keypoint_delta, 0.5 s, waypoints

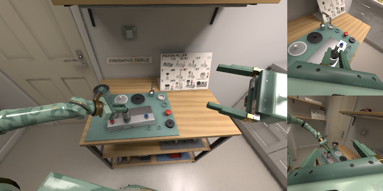R 197 181 213, -87 7 48, 42 -39 82, 110. L -110 440 342, 68 57 46, 56 0 -83, 25. Base. Camera 626, 0 71 70, 100 0 0

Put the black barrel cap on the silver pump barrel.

R500500499 L553458527492513495491513494 B500500500
